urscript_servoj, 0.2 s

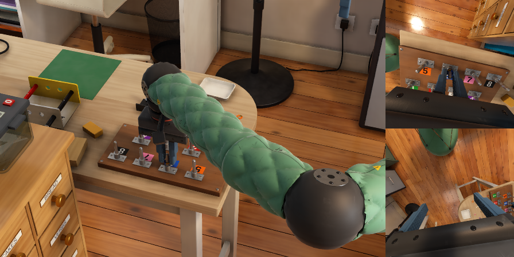R joints 116 28 -83 117 119 -97 92, 542 31 322, 0 0 -100, 0 100 0, 110. L joints 114 57 -119 96 102 -79 -47, 808 425 54, 0 0 -100, 99 14 0, 15. Torso joints 490. Camera 250 1322 1056, 36 -66 -66, -88 -47 -2
servoj([2.0246, 0.4938, -1.4418, 2.0352, 2.0784, -1.6854, 1.5975]) # right
rq_move(0) # right
servoj([1.9825, 0.9870, -2.0828, 1.6763, 1.7723, -1.3873, -0.8125]) # left
rq_move(220) # left
set_torso([0.490])

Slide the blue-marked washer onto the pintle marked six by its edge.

servoj([1.9743, 0.9878, -2.0826, 1.6766, 1.7664, -1.3802, -0.8113]) # left
rq_move(234) # left
